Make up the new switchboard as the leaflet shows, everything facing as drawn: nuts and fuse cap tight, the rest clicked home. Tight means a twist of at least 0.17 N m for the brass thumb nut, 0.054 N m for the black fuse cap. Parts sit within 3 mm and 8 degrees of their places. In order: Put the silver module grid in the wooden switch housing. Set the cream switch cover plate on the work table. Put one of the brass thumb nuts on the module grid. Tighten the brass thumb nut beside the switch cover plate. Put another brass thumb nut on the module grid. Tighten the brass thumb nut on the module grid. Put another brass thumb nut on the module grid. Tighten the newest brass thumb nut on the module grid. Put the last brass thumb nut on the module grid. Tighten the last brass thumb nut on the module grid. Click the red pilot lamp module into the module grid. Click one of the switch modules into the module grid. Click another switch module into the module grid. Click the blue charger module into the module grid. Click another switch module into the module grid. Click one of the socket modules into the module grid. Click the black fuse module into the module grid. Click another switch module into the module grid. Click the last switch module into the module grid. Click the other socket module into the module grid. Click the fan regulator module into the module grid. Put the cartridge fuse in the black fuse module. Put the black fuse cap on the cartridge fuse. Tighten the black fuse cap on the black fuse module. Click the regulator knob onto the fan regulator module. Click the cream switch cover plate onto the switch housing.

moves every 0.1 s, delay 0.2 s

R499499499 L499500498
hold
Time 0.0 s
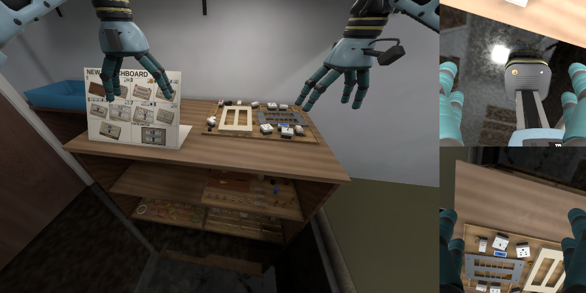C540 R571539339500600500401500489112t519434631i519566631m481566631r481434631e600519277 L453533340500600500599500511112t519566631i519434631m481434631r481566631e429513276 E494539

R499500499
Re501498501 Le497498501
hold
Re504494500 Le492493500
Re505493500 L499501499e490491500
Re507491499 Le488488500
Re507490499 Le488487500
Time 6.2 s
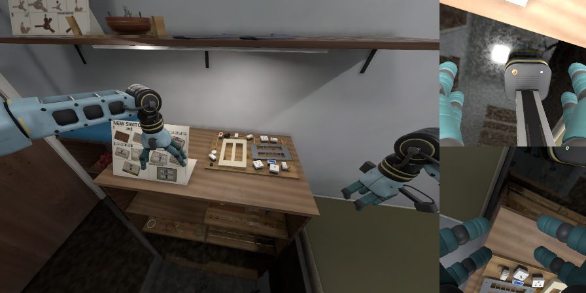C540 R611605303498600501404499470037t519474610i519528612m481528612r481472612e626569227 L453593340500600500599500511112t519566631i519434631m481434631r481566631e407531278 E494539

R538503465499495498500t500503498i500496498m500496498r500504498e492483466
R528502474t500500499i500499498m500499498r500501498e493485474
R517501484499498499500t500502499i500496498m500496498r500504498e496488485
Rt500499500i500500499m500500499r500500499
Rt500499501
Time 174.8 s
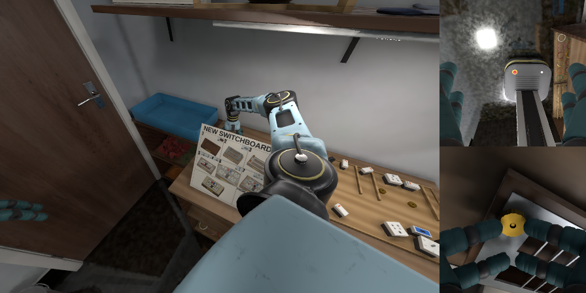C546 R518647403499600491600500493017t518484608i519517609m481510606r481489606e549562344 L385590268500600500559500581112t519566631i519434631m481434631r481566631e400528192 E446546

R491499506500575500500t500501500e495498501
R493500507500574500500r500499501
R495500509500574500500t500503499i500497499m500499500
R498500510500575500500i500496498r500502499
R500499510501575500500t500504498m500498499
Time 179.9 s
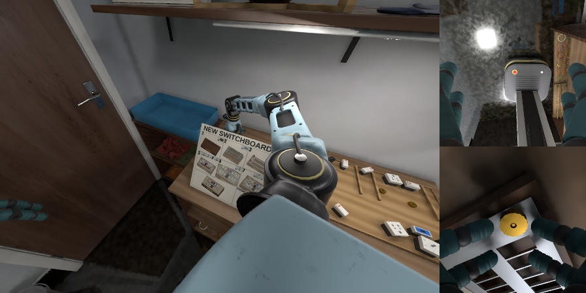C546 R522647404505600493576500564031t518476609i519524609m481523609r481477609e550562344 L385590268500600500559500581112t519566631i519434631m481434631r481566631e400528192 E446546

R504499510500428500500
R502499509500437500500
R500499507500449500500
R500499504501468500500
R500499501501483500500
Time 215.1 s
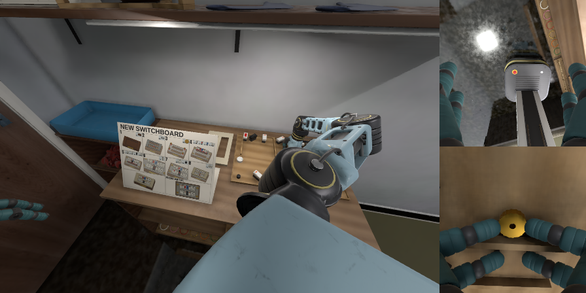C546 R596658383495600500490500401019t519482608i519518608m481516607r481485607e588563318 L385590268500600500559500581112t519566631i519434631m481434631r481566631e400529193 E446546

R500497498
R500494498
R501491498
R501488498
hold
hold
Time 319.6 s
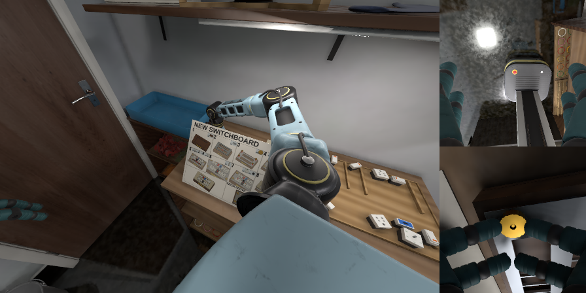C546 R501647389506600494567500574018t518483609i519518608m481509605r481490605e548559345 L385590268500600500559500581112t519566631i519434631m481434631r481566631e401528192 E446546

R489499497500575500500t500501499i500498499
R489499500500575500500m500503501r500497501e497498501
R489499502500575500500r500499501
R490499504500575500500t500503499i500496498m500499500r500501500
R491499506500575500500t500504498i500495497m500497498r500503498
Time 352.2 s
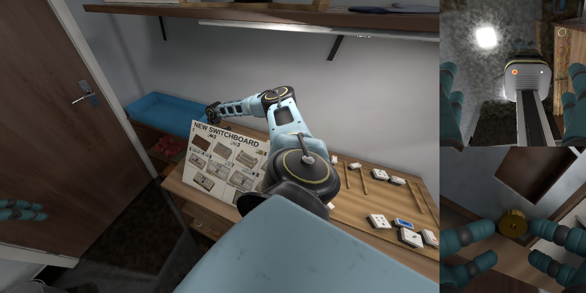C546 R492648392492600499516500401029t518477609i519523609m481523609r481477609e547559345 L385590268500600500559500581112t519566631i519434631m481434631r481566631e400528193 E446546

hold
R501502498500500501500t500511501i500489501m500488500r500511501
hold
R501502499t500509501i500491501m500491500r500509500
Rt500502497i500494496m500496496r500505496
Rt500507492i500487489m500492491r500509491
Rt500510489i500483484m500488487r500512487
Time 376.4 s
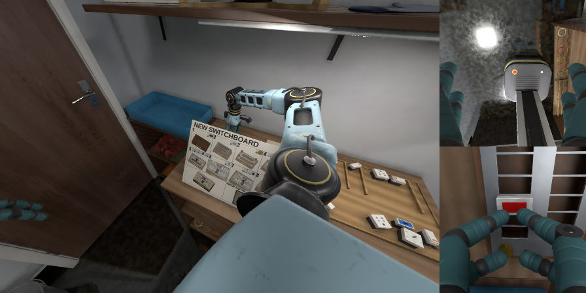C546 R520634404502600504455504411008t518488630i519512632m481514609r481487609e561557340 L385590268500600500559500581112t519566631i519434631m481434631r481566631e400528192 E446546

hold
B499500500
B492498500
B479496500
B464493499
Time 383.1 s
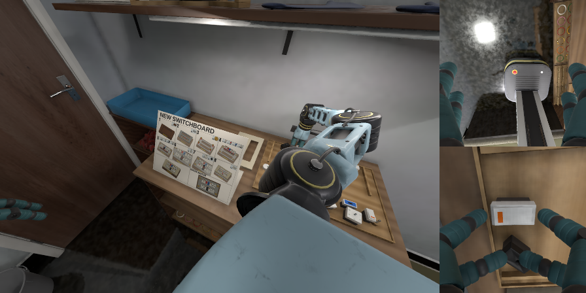C546 R605646388500600500453500412052t519466631i519534631m481514609r481487609e587562319 L385589268500600500559500581112t519566631i519434631m481434631r481566631e400528193 E446546

hold
Rt500506500i500495500
hold
Ri500495500
hold
Ri500497500
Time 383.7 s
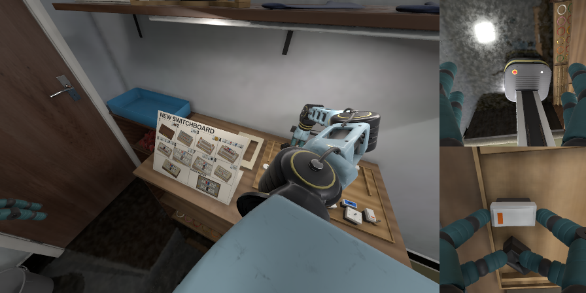C546 R605646388500600500453500412044t519470631i519531631m481514609r481487609e586562319 L385589268500600500559500581112t519566631i519434631m481434631r481566631e400528193 E446546

Rt500502499i500496499
Rt500503499i500494499
Ri500493499
Rt499504499i500493499
Ri500492499
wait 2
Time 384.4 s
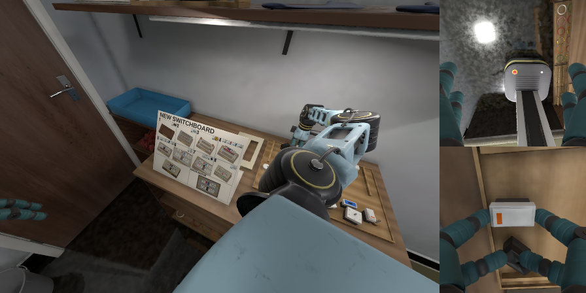C546 R605646388500600500453500412041t519471631i519529631m481514609r481487609e586562319 L385589268500600500559500581112t519566631i519434631m481434631r481566631e400528193 E446546

R500488498
R499477498
R495464500
R489458502e507487490
R482465503
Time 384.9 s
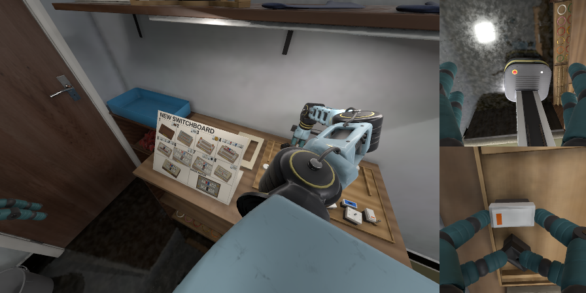C546 R605644388500600500453500412041t518471631i519528631m481514609r481487609e587561318 L385589268500600500559500581112t519566631i519434631m481434631r481566631e400528193 E446546

R478477504500499500500
R482490503
R489496502
R496498500500500500500
hold
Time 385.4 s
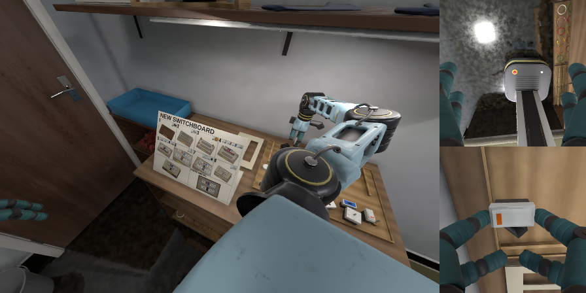C546 R599633389500600500453500412041t518471631i519528631m481514609r481487609e589557316 L385590268500600500559500581112t519566631i519434631m481434631r481566631e400529193 E446546

hold
hold
hold
R500499499 B501500500
B507501500
B519504500
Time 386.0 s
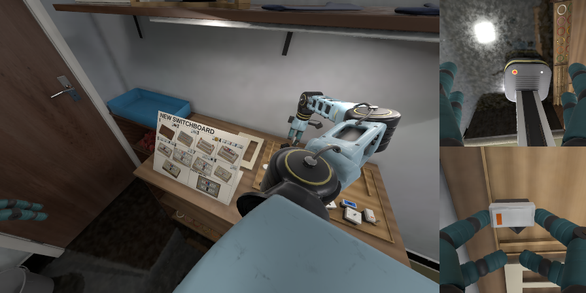C546 R597633390500600500453500412041t518471631i519528631m481514609r481487609e589557316 L385590268500600500559500581112t519566631i519434631m481434631r481566631e400529193 E446546

B533506500
B544508500
B550509501
B551509501
B547508500
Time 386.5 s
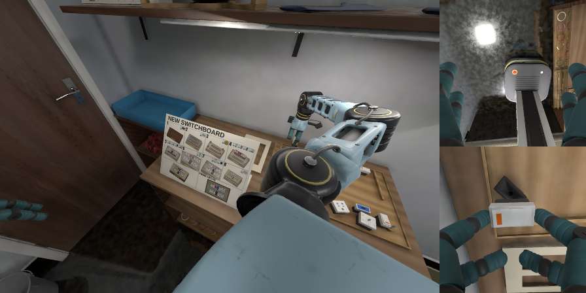C546 R597633390500600500453500412041t518471631i519528631m481514609r481487609e591557315 L384590268500600500558500581112t519566631i519434631m481434631r481566631e402529192 E446546

B538507500
B526505500
B513503500
hold
hold
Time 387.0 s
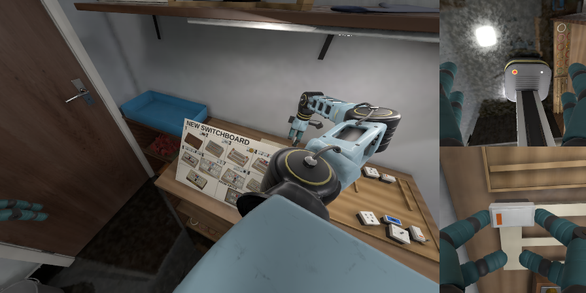C547 R598633389501600500453500412041t518471631i519528631m481514609r481487609e591557315 L386590267500600500559500581112t519566631i519434631m481434631r481566631e402528191 E446546

hold
hold
hold
hold
hold
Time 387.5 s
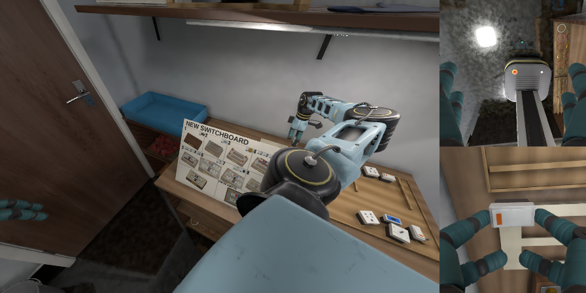C546 R597633390500600500453500412041t518471631i519528631m481514609r481487609e589557316 L385590268500600500558500581112t519566631i519434631m481434631r481566631e400529193 E446546

hold
R495490500
R487483502
R469482505
R451486508
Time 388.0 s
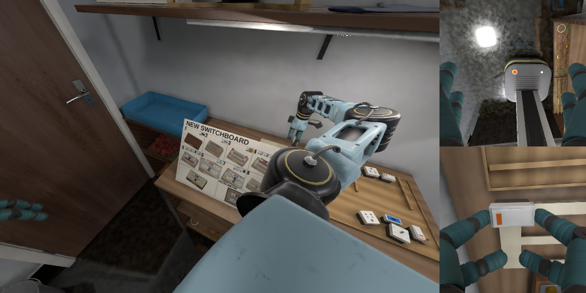C546 R597632390500600500453500412041t518471631i519528631m481514609r481487609e589557316 L385590268500600500559500581112t519566631i519434631m481434631r481566631e400528193 E446546

R434491511
R423494514500500500500e484499522
R417495516e477502527
R415495516e473504531
R414495516500500500500e468503533
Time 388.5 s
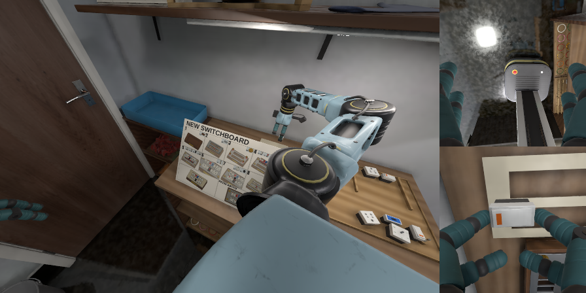C546 R575627394501600500453500412041t518471631i519528631m481514609r481487609e587554319 L385590268500600500559500581112t519566631i519434631m481434631r481566631e400528193 E446546

R415495515e463503534
R414495515500500500500
R414495515
R414495515500500500500
R416496515
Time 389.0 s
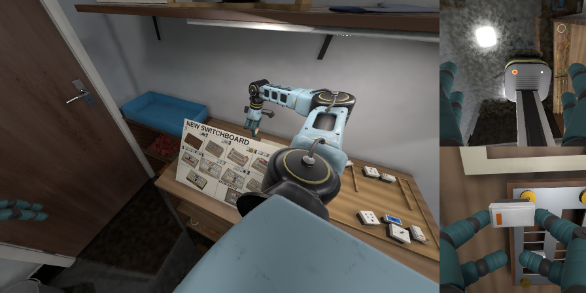C546 R538626402502600499453500412041t518471631i519528631m481514609r481487609e571556335 L385590268500600500559500581112t519566631i519434631m481434631r481566631e400528193 E446546

R424499513
R435503510
R456512506
R476518503
R491516500
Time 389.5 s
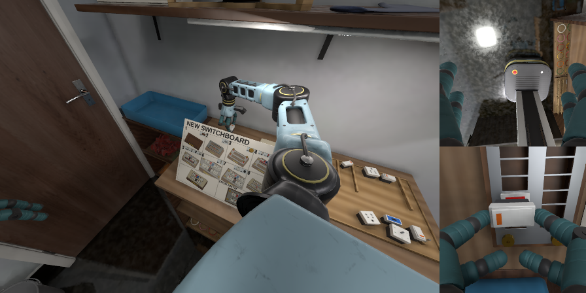C546 R511626407502600499453500412041t518471631i519528631m481514609r481487609e553557343 L385590268500600500559500581112t519566631i519434631m481434631r481566631e401528192 E446546

hold
hold
hold
hold
R499505501
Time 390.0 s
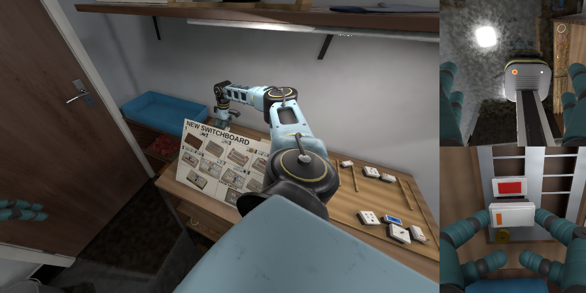C546 R507631408502600499453500412041t518471631i519528631m481514609r481487609e547559345 L385590268500600500559500581112t519566631i519434631m481434631r481566631e400528192 E446546

R499511502500501500500
R499515502
R500513501
R500509499
hold
hold
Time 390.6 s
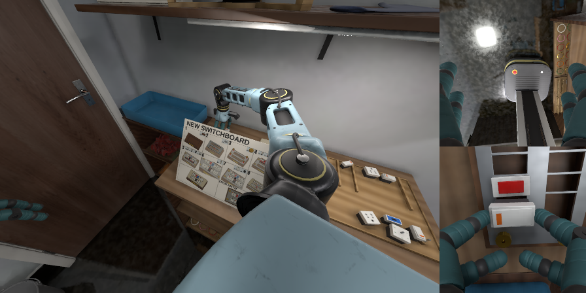C546 R507635409502600499452500412041t518471631i519528631m481514609r481487609e544561345 L385590268500600500559500581112t519566631i519434631m481434631r481566631e401528192 E446546

hold
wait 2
R500501499500499499500
R500503499
R500505499
R501506498
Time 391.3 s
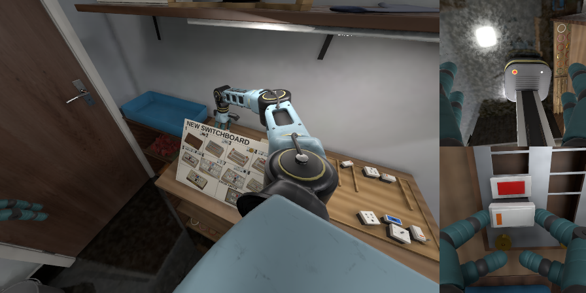C546 R507636409502600499453500412041t518471631i519528631m481514609r481487609e544561345 L385590268500600500559500581112t519566631i519434631m481434631r481566631e400528192 E446546

R500507498
R500507498
R500507499500500500500
R501506499
R501505499
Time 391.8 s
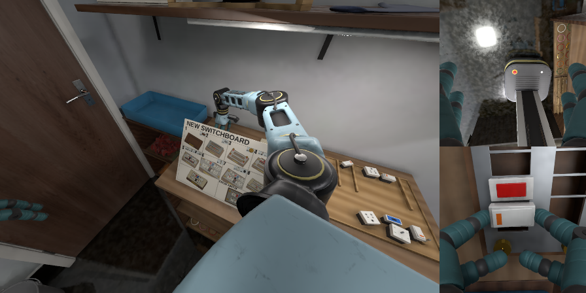C546 R507639409503600499453500412041t518471631i519528631m481514609r481487609e542562345 L385590268500600500559500581112t519566631i519434631m481434631r481566631e401528192 E446546

hold
hold
hold
hold
Rt500496500i500504500
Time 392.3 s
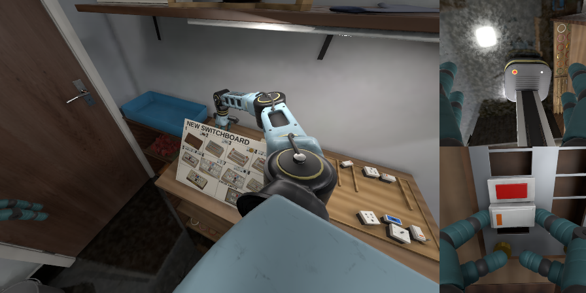C546 R507641409503600499453500412041t518471631i519528631m481514609r481487609e541563346 L385590268500600500559500581112t519566631i519434631m481434631r481566631e401528193 E446546

Rt500494500i500506500
Rt500492500i500509500
R500499498500500500500t500496500i500505500
Rt501500500i500501500
Rt501503500i500498500
hold
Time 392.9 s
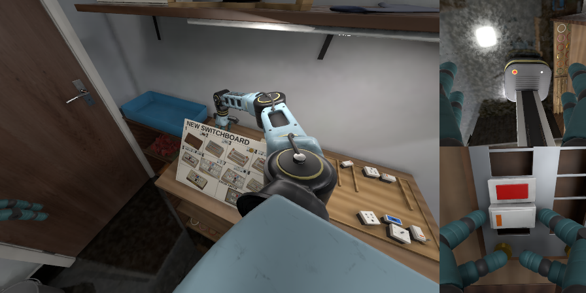C546 R507641409503600499453500412054t518464631i519535631m481514609r481487609e541563345 L385590268500600500559500581112t519566631i519434631m481434631r481566631e401528192 E446546

Ri500498500
hold
hold
R501493498
R501487498
R501483498503499499500
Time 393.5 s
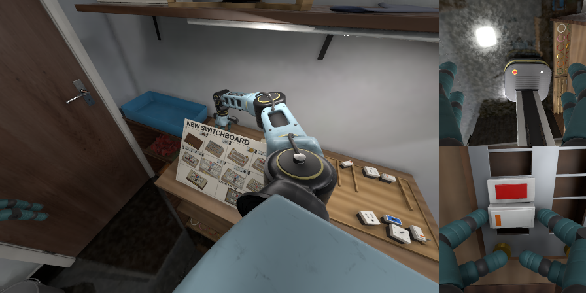C546 R507641409503600498453500412050t519467631i519533631m481514609r481487609e541563345 L385590268500600500559500581112t519566631i519434631m481434631r481566631e401528192 E446546

R501484498505499499500
R500488498507498499500
R500492498508498499500
R500496498506498499500
hold
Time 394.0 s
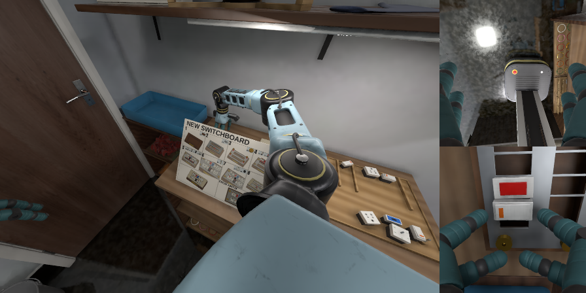C546 R507636409504600504454505411050t519467631i519533631m481514609r481487609e545561345 L385590268500600500559500581112t519566631i519434631m481434631r481566631e401528192 E446546

hold
hold
hold
Rt500515501i500490500
hold
Rt500515500i500490500
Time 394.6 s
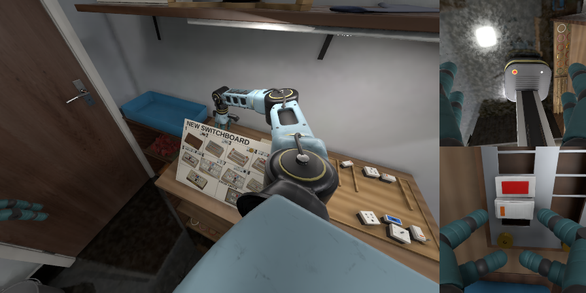C546 R507636409505600508456509411049t519467631i519533631m481514609r481487609e548560345 L385590268500600500559500581112t519566631i519434631m481434631r481566631e401528192 E446546

Ri500490500
Ri500491500
hold
Rt500501500
hold
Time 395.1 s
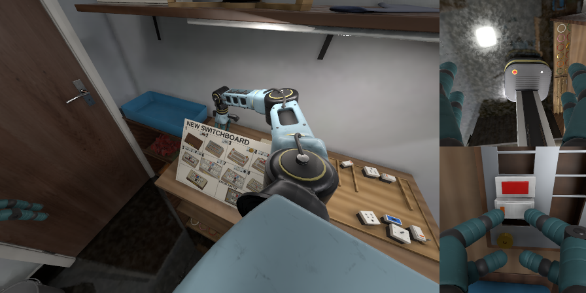C546 R507636409505600508456509411018t519484631i519518632m481514609r481487609e548560345 L385590268500600500559500581112t519566631i519434631m481434631r481566631e400528192 E446546

hold
R500502498
R500506498
R500508498
R500507499
R500507499i500499499
R501508499
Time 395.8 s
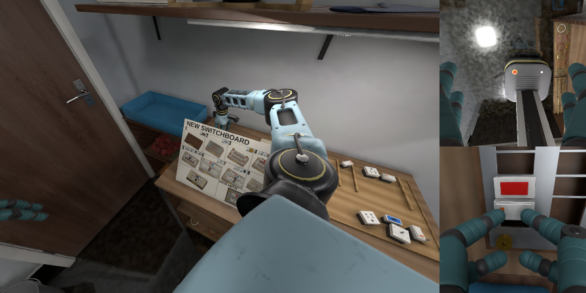C546 R507637409505600508456509411015t519485631i519516631m481514609r481487609e548560345 L385590268500600500559500581112t519566631i519434631m481434631r481566631e400528193 E446546

R501510499
R501510499t500502500i500500501
R501509500498500501500t500504500i500501502
R501506500497500502500t500504500
R501506500496500503500
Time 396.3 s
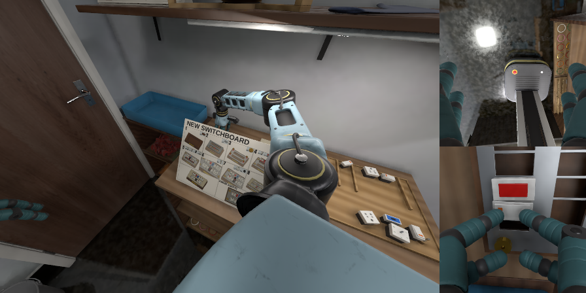C546 R507639409505600508456509411014t519484631i519514630m481514609r481487609e547561346 L385590268500600500559500581112t519566631i519434631m481434631r481566631e401528193 E446546

R500506499498499502500
R500507499503500499500t500499500i500500499e501497500
R499507498507500497500
R500507498507500497500t500498500
hold
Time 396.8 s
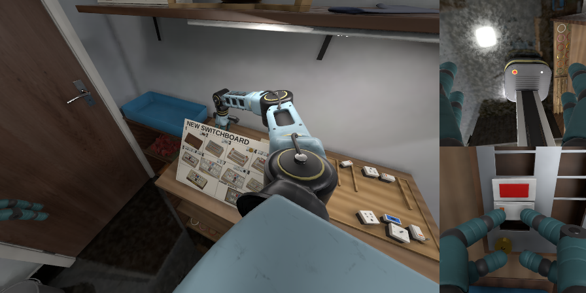C546 R507639410505600507456508411014t519485631i519515631m481514609r481487609e546561346 L385590268500600500559500581112t519566631i519434631m481434631r481566631e400529194 E446546

hold
Rt500501501i500501503
R501505501
hold
hold
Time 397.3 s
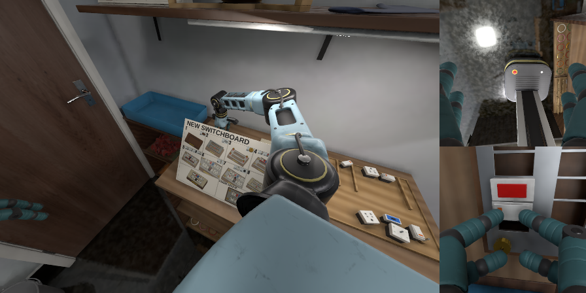C546 R507639409507599512456514411014t519483631i519514629m481514609r481487609e547560346 L385590268500600500559500581112t519566631i519434631m481434631r481566631e401529194 E446546

hold
R501498501
R501490501
R501482501t500501499i500503501
R501478500
R501481498i500501499
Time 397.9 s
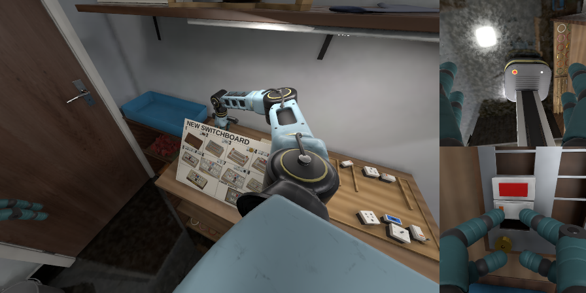C546 R507638409507599511456513411014t519484632i519515632m481514609r481487609e548560345 L385590268500600500559500581112t519566631i519434631m481434631r481566631e401528193 E446546

Ri500500499
hold
hold
hold
hold
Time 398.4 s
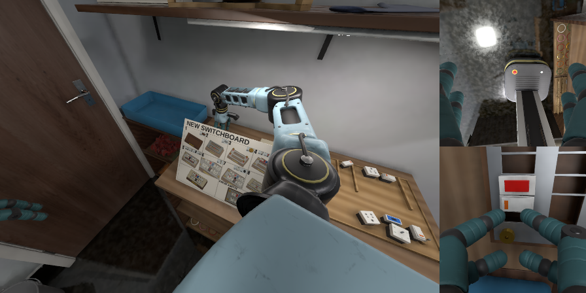C546 R507633409507599512456514411014t519485631i519515631m481514609r481487609e550558344 L385590268500600500559500581112t519566631i519434631m481434631r481566631e401528193 E446546

B500501496
B501503485
B502506468
B504508451
B505511439
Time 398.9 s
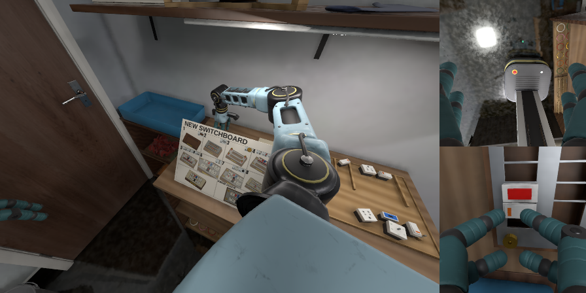C546 R507632409507599512456514411014t519485631i519515631m481514609r481487609e549558345 L385590268500600500559500581112t519566631i519434631m481434631r481566631e401528191 E446546

B506512432
B506513428
B506512430
B505511437
B504509448
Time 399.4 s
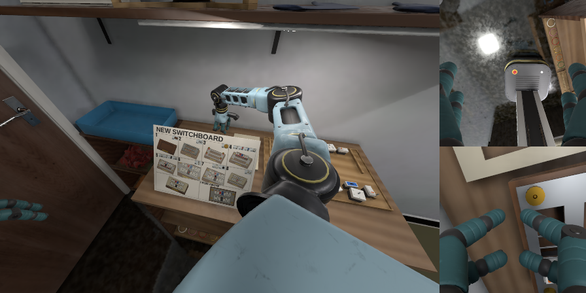C546 R507633409507599512456514411014t519485631i519515631m481514609r481487609e547558346 L385590268500600500559500581112t519566631i519434631m481434631r481566631e402528190 E446546

B503507462
B501504479
L500500498 B500502489
B501502483
B502504467
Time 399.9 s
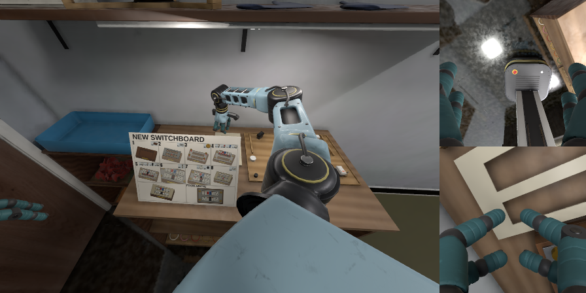C546 R507633409507599512456514411014t519485631i519515631m481514609r481487609e550558344 L385590268500600500559500581112t519566631i519434631m481434631r481566631e401528192 E446546

B503506451
B504508439
B505509431
B505509429
B504509431
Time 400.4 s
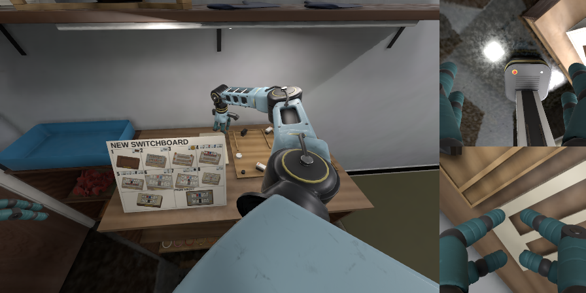C546 R507633409507599512456514411014t519485631i519515631m481514609r481487609e547558345 L385590268500600500559500581112t519566631i519434631m481434631r481566631e402528190 E446546

B504508439
B503506450
B502504466
B501502483
hold
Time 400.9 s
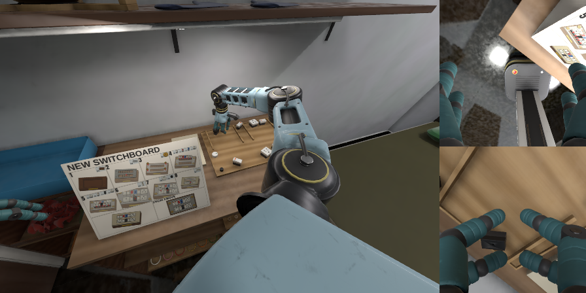C546 R507633409507599512456514411014t519485631i519515631m481514609r481487609e548558345 L385590268500600500559500581112t519566631i519434631m481434631r481566631e401528191 E446546

hold
hold
hold
R511499497500497500500
R524498495499493501500
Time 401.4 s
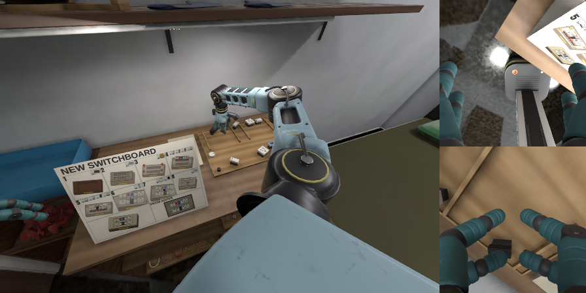C546 R507633409507599512456514411014t519485631i519515631m481514609r481487609e550558344 L385590268500600500559500581112t519566631i519434631m481434631r481566631e401528192 E446546

R542498493498488501500
R557497491497484501500
R571497489497480501500
R580497488496477501500
R585498487496475501500
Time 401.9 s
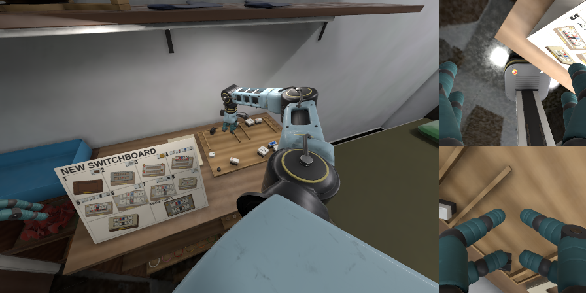C546 R520632407504599511468512406014t519485631i519515631m481514609r481487609e559557341 L385590268500600500559500581112t519566631i519434631m481434631r481566631e401528192 E446546

R587497487496475500500
R588497487496475500500
R588497487495475500500e528499476 Le500500503
R588497487495474500500e522501479
R587498487495475499500e515503485
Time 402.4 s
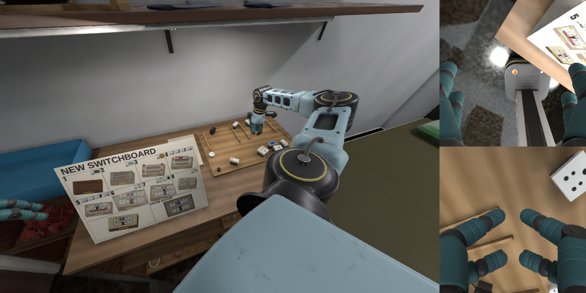C546 R553632403500600506501506400014t519485631i519515631m481514609r481487609e576555331 L385590268500600500559500581112t519566631i519434631m481434631r481566631e400528193 E446546

R580502488496477499500e509503490
R569505489497480499500
R547513492498486499500
R526518495
R510516498
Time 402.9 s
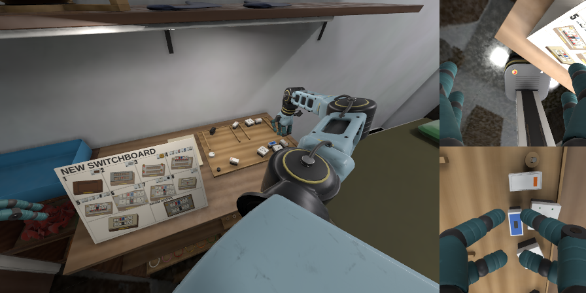C546 R584633398499600500532501405014t519485631i519515631m481514609r481487609e583556324 L385590268500600500559500581112t519566631i519434631m481434631r481566631e400528193 E446546

hold
R501503499
hold
hold
hold
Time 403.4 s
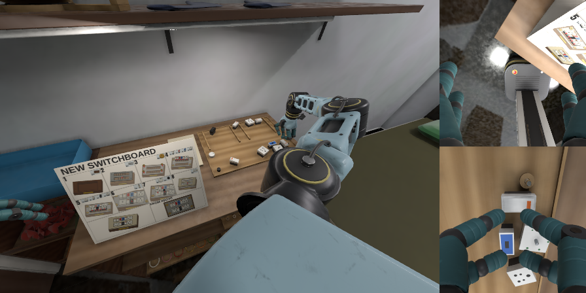C546 R589638398500600500536500407015t519485631i519515631m481514609r481487609e581557326 L385590268500600500559500581112t519566631i519434631m481434631r481566631e400528193 E446546

Rt500484500i500510500
hold
Rt500483500i500510500
Rt500492500i500511500
Ri500510500
